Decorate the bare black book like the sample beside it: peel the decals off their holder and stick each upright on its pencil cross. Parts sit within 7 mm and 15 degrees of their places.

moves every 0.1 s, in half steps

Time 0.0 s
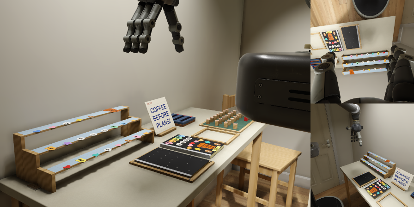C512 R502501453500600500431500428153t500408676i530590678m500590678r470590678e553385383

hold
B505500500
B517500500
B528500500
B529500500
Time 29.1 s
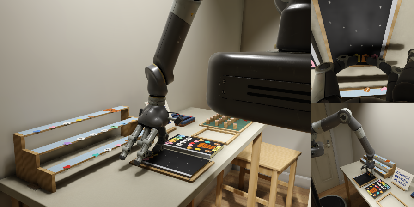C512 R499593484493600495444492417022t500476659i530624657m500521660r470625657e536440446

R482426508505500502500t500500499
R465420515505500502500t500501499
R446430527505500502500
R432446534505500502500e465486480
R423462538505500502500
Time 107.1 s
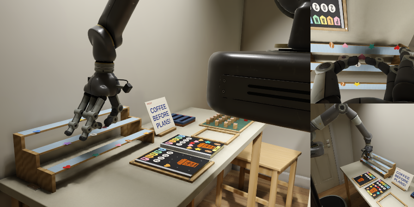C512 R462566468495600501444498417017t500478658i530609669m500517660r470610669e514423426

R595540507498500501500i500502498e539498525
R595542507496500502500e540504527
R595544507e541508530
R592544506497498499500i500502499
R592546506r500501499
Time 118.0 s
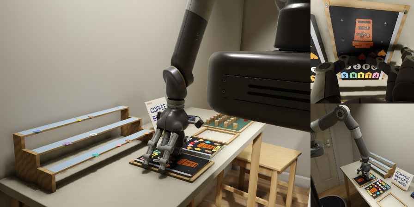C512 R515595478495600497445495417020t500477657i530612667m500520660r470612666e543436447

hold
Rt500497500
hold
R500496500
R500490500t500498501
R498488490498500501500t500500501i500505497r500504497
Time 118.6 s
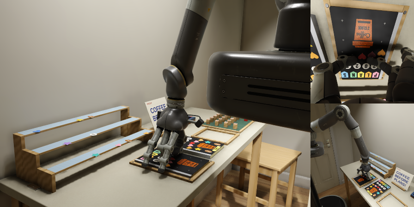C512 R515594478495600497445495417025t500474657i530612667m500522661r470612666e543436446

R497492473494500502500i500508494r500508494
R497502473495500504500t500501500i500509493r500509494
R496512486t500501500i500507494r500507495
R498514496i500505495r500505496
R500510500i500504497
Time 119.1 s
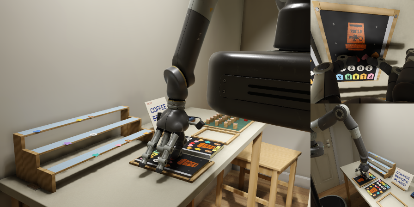C512 R515595474493600495445492417024t500475657i530622659m500522661r470622660e545436447

R500510500r500504496
R499508498t500500501r500504496
Rt500499502
Rr500504496
Rt500499503
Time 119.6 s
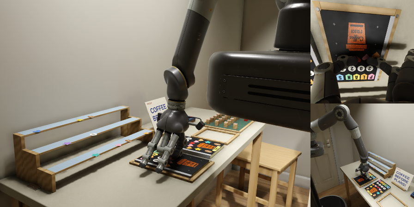C512 R515595474493600495445492417023t500476656i530625657m500522660r470622660e545436447

R497496497
R495478498t500498503
R475462502500500500500
R446452510504502498500t500500499
R421456514
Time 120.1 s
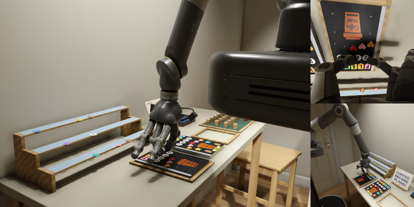C512 R506587475493600496444493417024t500475659i530624657m500522660r470622660e541431443

R409464515504500498500
R407472516504500498500
R407476516504500498500
R407484516504500498500
R409492515506500499500
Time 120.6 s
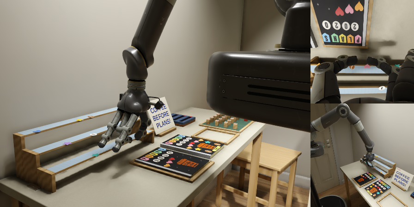C512 R480580480495600500444497417024t500475658i530624657m500522660r470622660e526431438

R423506513e443524483
R441518510504500498500e452532490
R464526507e468530496
R486526502503500501500e486520502
R498518501
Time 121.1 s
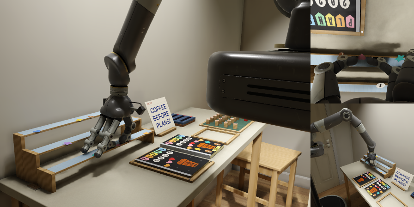C512 R469585482496600502444500417024t500476658i530624657m500522660r470622660e515439437

hold
R502506499
hold
hold
Rt500504501m500496501r500503497
hold
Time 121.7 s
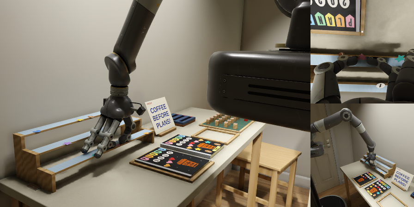C512 R469585482495600503444500417021t500477657i530624657m500521660r470621660e515439437

Rm500496501
Rt500500501m500497500
Rt500500499i500499500m500499499r500503497
Rt500502499i500496503m500496498r500499500
Ri500492507m500495498r500495504
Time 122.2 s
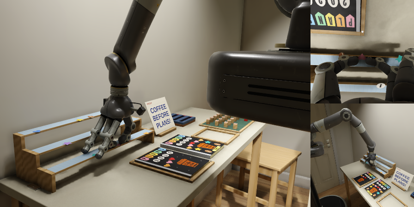C512 R469585482495600503444500417017t500478657i530619662m500518659r470619662e515439437

Rt500503499i500492506r500493505
R502504499i500493505m500495498r500493506
R502502499t500504499i500494504m500494498r500493506
R503500501i500493505r500493505
R503498501i500493505
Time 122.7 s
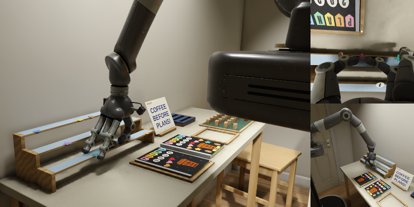C512 R469585482495600502444499417017t500478658i530609670m500518660r470614666e516438437

R503496501
R504492500t500505498i500499500r500495503
R503490501
R503486501
R500486500
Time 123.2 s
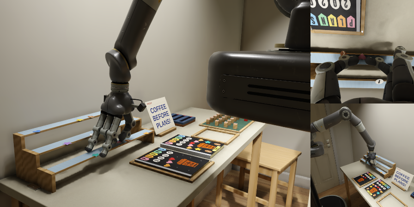C512 R469582482495600503444499417016t500479658i530601675m500518660r470603673e516436436

hold
hold
hold
R513486501t500503498i500508495
R533474501t500503499i500509494m500495498r500507495
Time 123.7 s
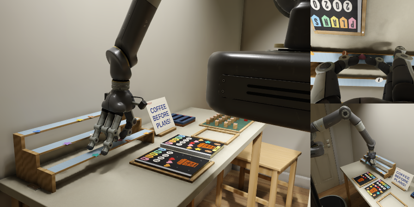C512 R471580482496600503444500417016t500479658i530602674m500518660r470602674e517434436

R562480502498498501500i500510494r500509494
R588496503t500502499i500509494m500496498r500510493
R598510506496500500500i500509494r500511493
R599520503496500500500i500508495r500510493
R597526502i500506495m500497498
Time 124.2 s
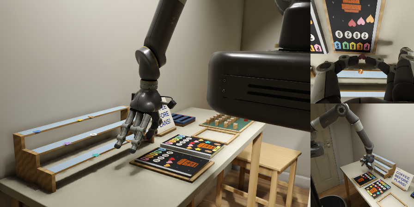C512 R496581483495600500445498417016t500479658i530612667m500518660r470610669e531429439

R595530503497498499500i500504497r500507495
R591536505496498500500i500504497
R584538503r500505496
R568538501498500501500i500504497
R548536501
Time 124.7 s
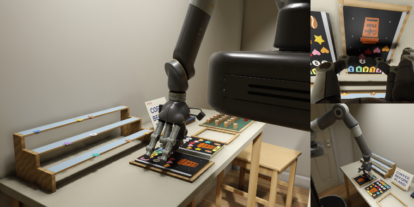C512 R518591483495600498446495416017t500479658i530617664m500518660r470614666e546434446

R527532502m500497499r500503498
R509524501499500498500i500501499
R502514499
R498504501500500500500
hold
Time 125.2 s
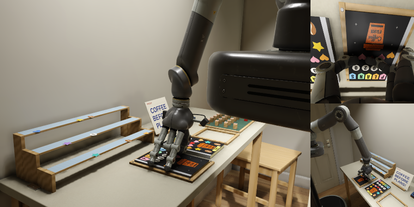C512 R520595483495600497446495416017t500479657i530615665m500518661r470617664e548438448

R500500500
Rt500501500m500497499
Rt500501500i500501499m500499500
Rt500499500i500501500m500501500
Rt500498500m500502500
Rt500496500m500504500
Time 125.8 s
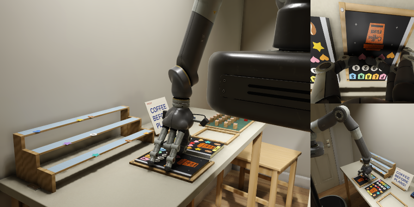C512 R520595483495600497446495416017t500479657i530614666m500519661r470617663e548438448

Ri500501500
Ri500498502
Rt500498500i500498502
Rt500498500i500499500
R500494500i500501499
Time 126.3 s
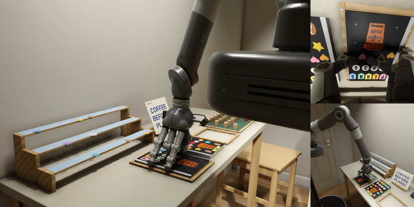C512 R520595483495600497446495416024t500475657i530613667m500522661r470617663e548438448

R498486496t500499501
R497488482496504502500t500501501i500504497
R495498467493508505500i500507495r500503497
R499510477495506504500t500501500i500506496m500500499r500505495
R501514493498502501500i500505496r500506495
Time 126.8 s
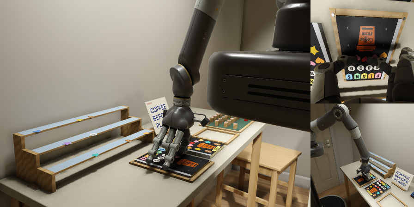C512 R520594479493600495443491418024t500475658i530615666m500522661r470619662e550436448

R499514498i500506495r500505496
R497510499i500508493
Ri500507494r500501499
Rt500499502
Ri500502498
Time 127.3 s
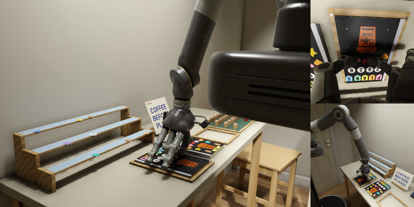C512 R520595479493600495443492419023t500476656i530623658m500522660r470623658e549437448

hold
R497504499t500498503
R496488502500500500500
R491468508t500498503
R474454531502498499500t500500501
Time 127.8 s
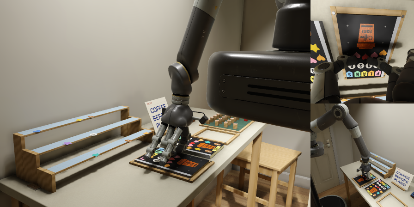C512 R518591480493600495443492418025t500474659i530624657m500522660r470622659e549435447

R459452557t500501499e478486490
R447460570504500498500r500503497e470502496
R443470575504500498500e470514500
R443476576504498498500
R443480576506498498500i500501499
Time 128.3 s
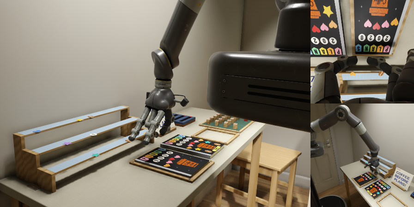C512 R503581501495600499444496418024t500475658i530624657m500522660r470622659e542436446

R443488576
R447498570504500500500
R459512557506500499500
R471524539
R484526520504498500500
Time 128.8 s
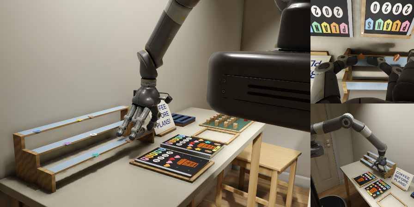C512 R492584516496600501444499417024t500475658i530625656m500522660r470622659e533450449

R496524506
R503512501
R502506499
hold
Rt500499501m500500501
Rt500503501m500497501r500502498
Rt500504501m500496501
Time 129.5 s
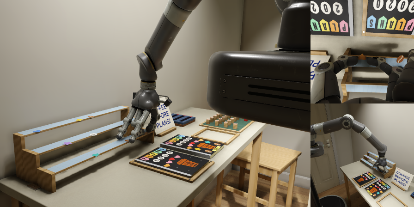C512 R492585517496600503444500417023t500476657i530625656m500522659r470622659e533452450

hold
Rt500504501m500496501r500503497
Rt500499500i500499501m500499500r500503497
Rt500501499i500495505m500496498r500500499
Rt500502498i500493506m500495497r500495504
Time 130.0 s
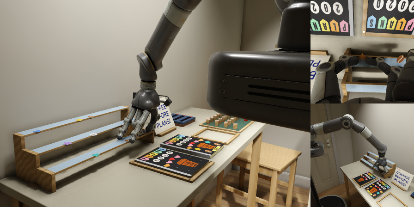C512 R492585517496600503444500417017t500479657i530623658m500519659r470619662e533452450

R501506497t500503499i500493506m500494498r500493506
Ri500492506r500492506
R502504499i500492506r500492506
R502502499i500492506r500492506
R502500499t500504499i500492505
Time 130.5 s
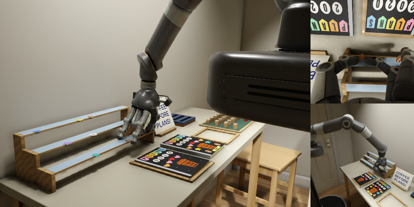C512 R492585516495600502445499417017t500478658i530611668m500518660r470616665e533452450

R502498499i500492505r500492506
R503494501i500492505
R503490501i500492505m500494497
R502486499
R500484500
